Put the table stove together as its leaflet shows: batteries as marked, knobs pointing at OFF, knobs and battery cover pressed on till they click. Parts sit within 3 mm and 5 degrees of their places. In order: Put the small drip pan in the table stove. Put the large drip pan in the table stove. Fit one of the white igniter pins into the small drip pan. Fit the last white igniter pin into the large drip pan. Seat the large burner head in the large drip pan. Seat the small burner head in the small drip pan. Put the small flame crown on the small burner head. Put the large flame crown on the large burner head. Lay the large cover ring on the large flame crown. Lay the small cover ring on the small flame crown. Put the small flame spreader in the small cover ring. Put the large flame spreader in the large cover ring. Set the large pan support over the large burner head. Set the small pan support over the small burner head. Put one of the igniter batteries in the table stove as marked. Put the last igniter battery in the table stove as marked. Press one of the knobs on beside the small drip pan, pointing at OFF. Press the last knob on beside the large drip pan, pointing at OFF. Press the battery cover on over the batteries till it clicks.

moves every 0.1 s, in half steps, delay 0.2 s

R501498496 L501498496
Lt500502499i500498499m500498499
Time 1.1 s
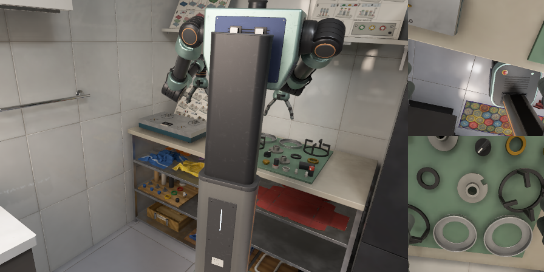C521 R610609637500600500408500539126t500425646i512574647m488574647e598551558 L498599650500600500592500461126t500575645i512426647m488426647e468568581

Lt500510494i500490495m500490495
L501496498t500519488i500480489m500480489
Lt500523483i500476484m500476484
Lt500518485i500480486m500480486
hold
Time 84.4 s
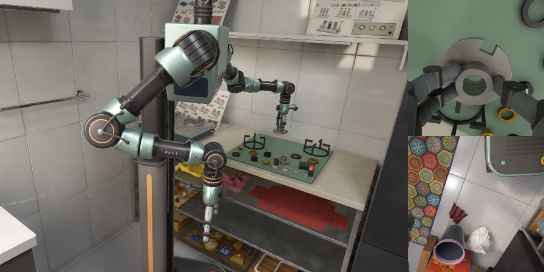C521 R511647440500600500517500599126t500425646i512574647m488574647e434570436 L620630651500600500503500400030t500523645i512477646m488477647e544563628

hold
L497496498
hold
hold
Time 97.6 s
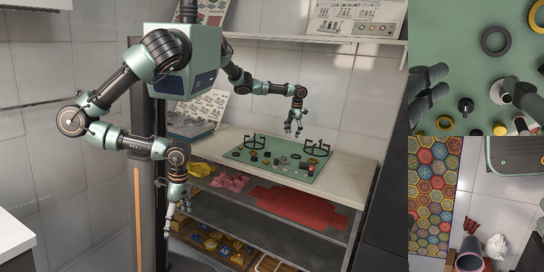C521 R485647442500600500535500594126t500425646i512574647m488574647e408570453 L631632629500600500536500407057t500537646i512464647m488464647e553563620

L458546429500504500500
L456550425500504500500
L458550426500504500500
L463542435498504499500
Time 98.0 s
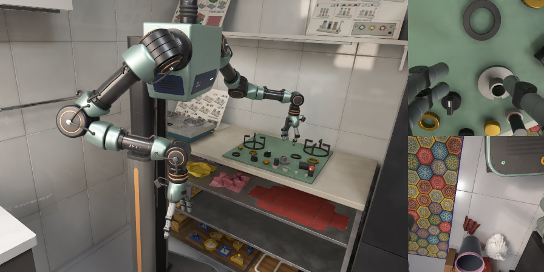C521 R485647442500600500535500594126t500425646i512574647m488574647e408570453 L624641617500600501534501406057t500537646i512464647m488464647e547569620

L473532450
L481522466500502500500
L489510482
hold
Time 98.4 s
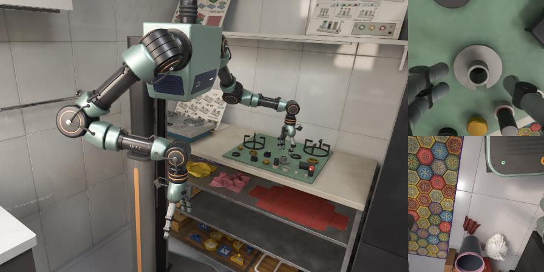C521 R485647442500600500535500594126t500425646i512574647m488574647e408570453 L618649606501600500532500405057t500537646i512464647m488464647e540576617

hold
hold
hold
hold
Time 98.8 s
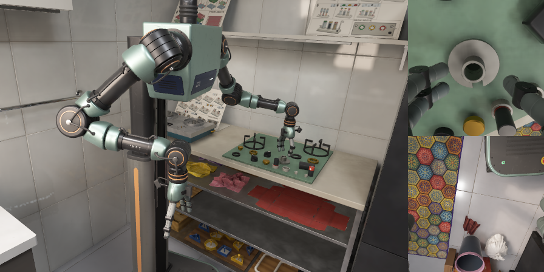C521 R485647442500600500535500594126t500425646i512574647m488574647e408570453 L617650604500600501531500405057t500537646i512464647m488464647e539577615

L500498500
hold
hold
hold
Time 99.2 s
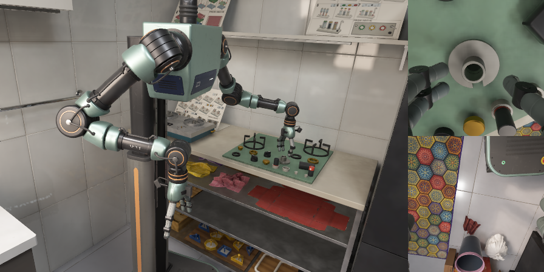C521 R485647442500600500535500594126t500425646i512574647m488574647e408570453 L617650604500600500531500405057t500537646i512464647m488464647e539577615

L497522500t500491500i500508500m500509500
L494544501499500502500t500488500i500512500m500512500
L496546499t500488500i500512500m500512500
L498528499t500487500i500512500m500513500
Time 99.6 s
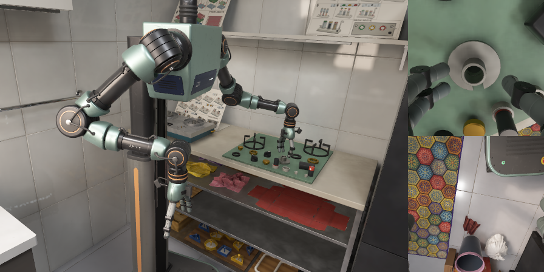C521 R485647442500600500535500594126t500425646i512574647m488574647e408570453 L617653604500600500531500405050t500534646i512467647m488467647e539577615

L500512500t500487500i500512500m500513500
Lt500498499i500502499m500502499
Lt500496498i500503499m500504498
L498500499t500493496i500505498m500506497
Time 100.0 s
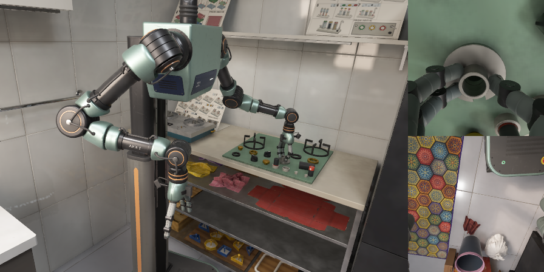C521 R485647442500600500535500594126t500425646i512574647m488574647e408570453 L616658605499600500531500405023t500520646i512480647m488480648e540580611

Lt500490496i500506498m500507497
Lt500490497i500506498m500508498
Li500506498
hold
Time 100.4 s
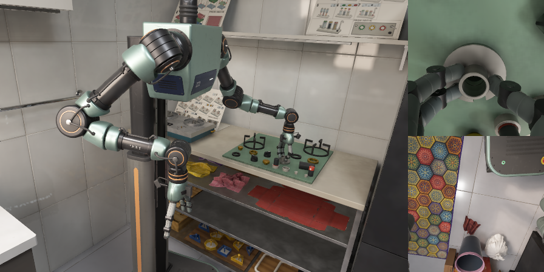C521 R485647442500600500535500594126t500425646i512574647m488574647e408570453 L616659604499600500531500405023t500520645i512481646m488480646e540580611

hold
L499484502500506500500
L499468504500514500500
L500462510500536500500
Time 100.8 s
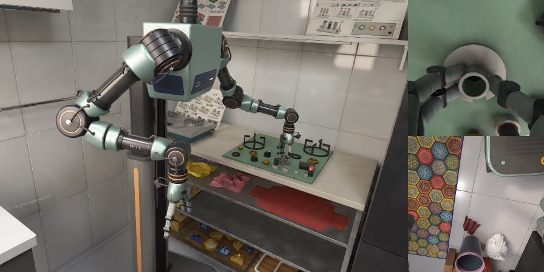C521 R485647442500600500535500594126t500425646i512574647m488574647e408570453 L616659604499600500531500405022t500520645i512481646m488480647e540580611

L499464514498556499500
L500470517498572499500i500507498m500509497
L501474518500578500500
L501476518500582500500
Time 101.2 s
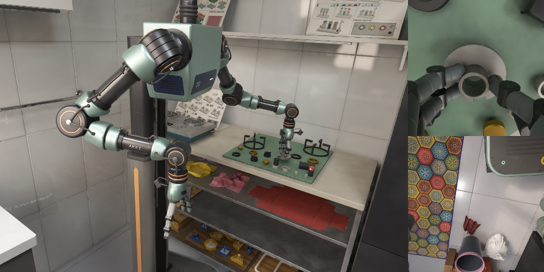C521 R485647442500600500535500594126t500425646i512574647m488574647e408570453 L617652607500600500502500400022t500520645i512481646m488480647e540577615

L501478518500580500500
L500478520500580500500
L500478520500582500500
L498478519500582500500
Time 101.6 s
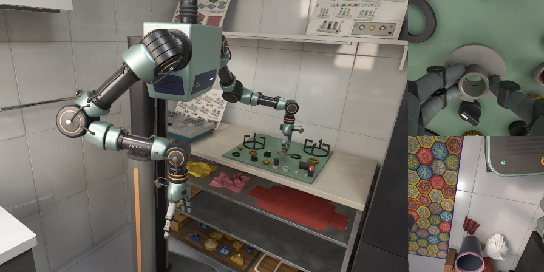C521 R485647442500600500535500594126t500425646i512574647m488574647e408570453 L617648611500600500448500415022t500520645i512481646m488480646e540574619

L500478517500582500500
L501478518500582500500
L501478518498580499500
L500478520498580499500
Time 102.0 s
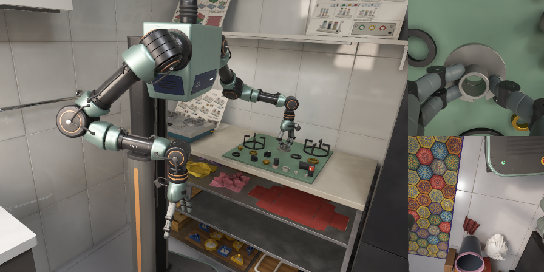C521 R485647442500600500535500594126t500425646i512574647m488574647e408570453 L618644615499600500410499457022t500520645i512481646m488480646e540571622

L501478518500580500500
L501478518500582500500
L500478517500582500500
L498478519501582498500
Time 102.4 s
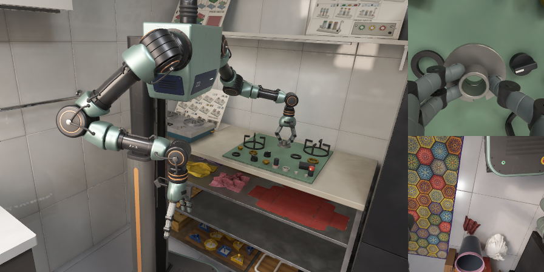C521 R485647442500600500535500594126t500425646i512574647m488574647e408570453 L618640618499600500400500506022t500520645i512481646m488480646e540567625

L500476520501582498500
L500478520500582500500
L501478518500582500500
L500478517500582500500
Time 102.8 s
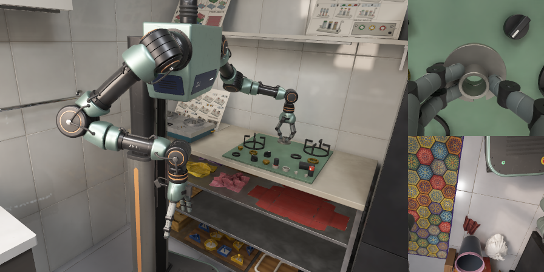C521 R485647442500600500535500594126t500425646i512574647m488574647e408570453 L618636623500600500424500565022t500520645i512481646m488480646e540563629

L500476517500580500500
L500478517500578500500
L500480517500572500500
L499484512500556500500
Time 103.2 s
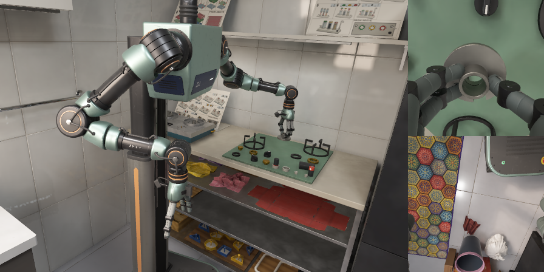C521 R485647442500600500535500594126t500425646i512574647m488574647e408570453 L619632627500600500472500596022t500520645i512481646m488480646e541559631

L500488507500538500500
L498492503500520500500
hold
L498498499
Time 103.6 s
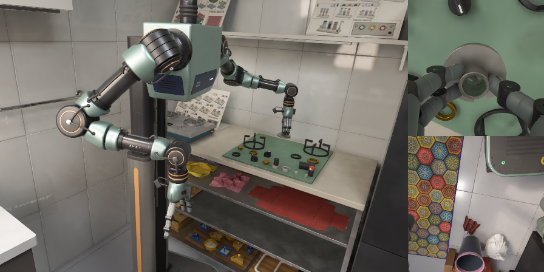C521 R485647442500600500535500594126t500425646i512574647m488574647e408570453 L619630629500600500508500600022t500520645i512481646m488480646e541556633

hold
hold
hold
B500501506
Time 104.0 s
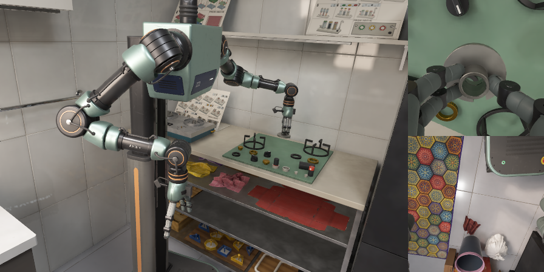C521 R485647442500600500535500594126t500425646i512574647m488574647e408570453 L619630629500600500509500600022t500520645i512481646m488480646e541556633

B499502516
B498503528
B497504540
B497505551
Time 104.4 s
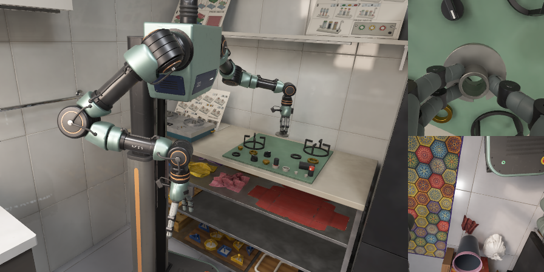C521 R487647443500600500532500595126t500425646i512574647m488574647e409570452 L616629634500600500506500600022t500520645i512481646m488480646e539556635

B496506561
B495506568
B494507574
B495507578
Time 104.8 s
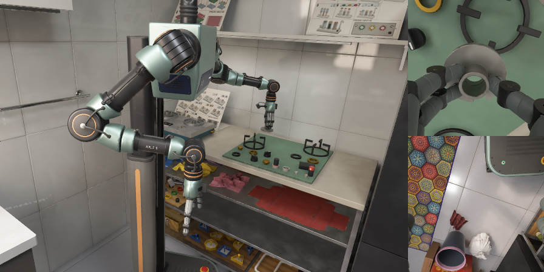C521 R498647448500600500518500598126t500425646i512574647m488574647e419570446 L596630657500600500490500600022t500520645i512481646m488480646e522556645

B495508583
B494508582
B494509584
B494508580
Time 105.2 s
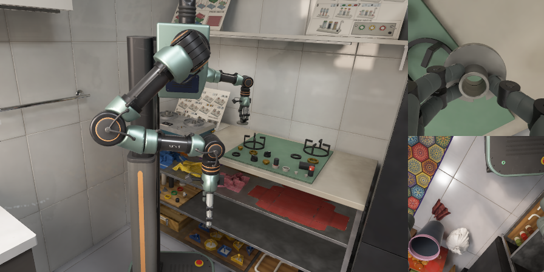C521 R512647459500600500495500600126t500425646i512574647m488574647e435570440 L561630684500600500468500595022t500520645i512481646m488480646e493556656

B495507577
B495506569
B496506562
B496505554
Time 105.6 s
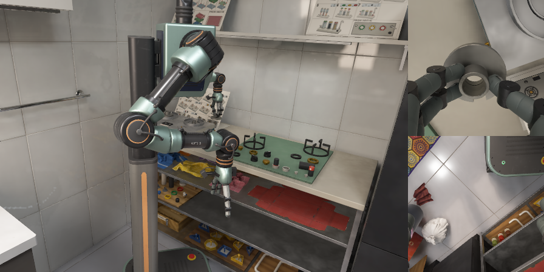C521 R523647474500600500473500596126t500425646i512574647m488574647e453570437 L521630704500600499448501585022t500520645i512481646m488480646e460556661

L500496497 B497504542
B498503532
B499502519
hold
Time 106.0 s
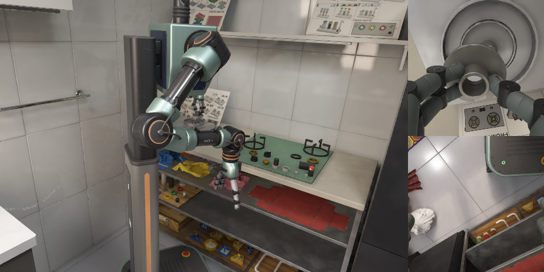C521 R529647483500600500459500591126t500425646i512574647m488574647e466570437 L493630711500600499436500577022t500520645i512481646m488480646e437556659

hold
hold
hold
hold
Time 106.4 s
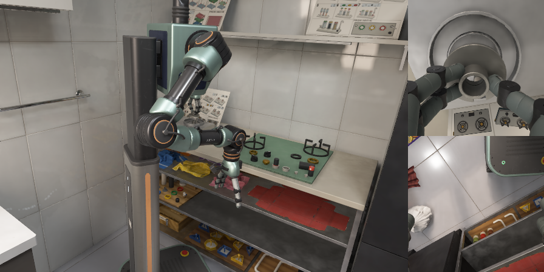C521 R529647485500600500457500590126t500425646i512574647m488574647e468570438 L489629712500600500434500575022t500520645i512481646m488480646e432556659

hold
L500504497
L500510497
L501514498
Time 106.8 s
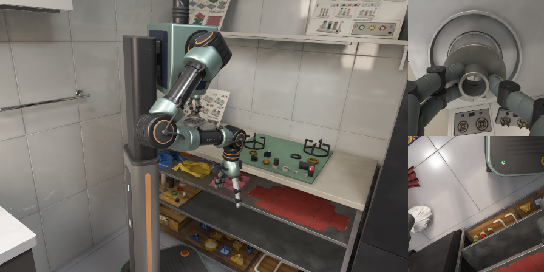C521 R529647485500600500457500590126t500425646i512574647m488574647e468570438 L489630712500600500434500575022t500520645i512481646m488480646e432556659

L500512500
L501506498
hold
L500498497
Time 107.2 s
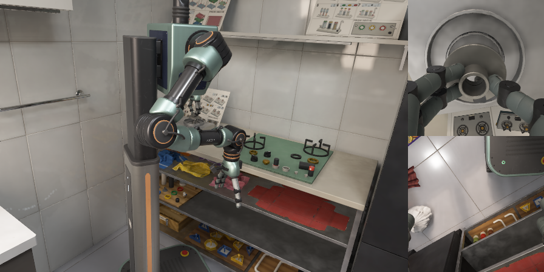C521 R529647485500600500457500591126t500425646i512574647m488574647e468570438 L489633712500600499434500576022t500520645i512481646m488480646e433558658

hold
hold
hold
hold
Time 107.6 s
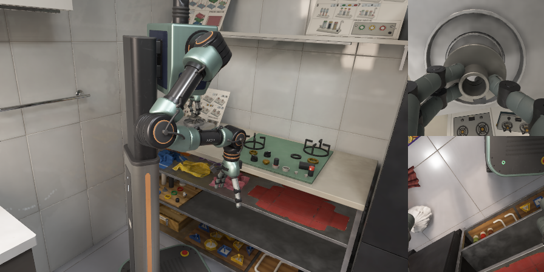C521 R529647485500600500457500590126t500425646i512574647m488574647e468570438 L489633712500600500434500576022t500520645i512481646m488480646e434559657

L498498499
L498502499
L498506499
L500508497
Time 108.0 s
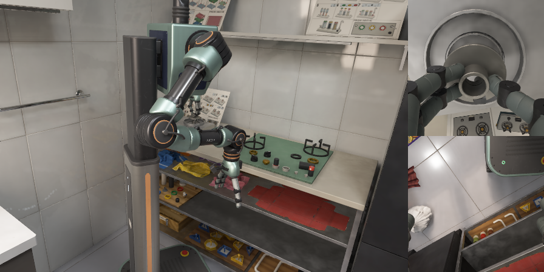C521 R529647485500600500457500590126t500425646i512574647m488574647e468570438 L489633712500600500434500576022t500520645i512481646m488480646e434559657

L500506497
L501506498
L501506498
L500508497
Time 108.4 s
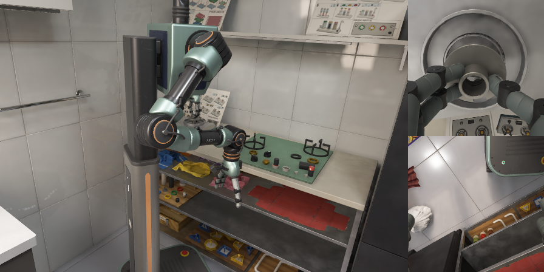C521 R529647485500600500457500590126t500425646i512574647m488574647e468570438 L489635712500600500434500575022t500520645i512481646m488480646e434560657

L500508497
L500508497
L500506497
L500506497
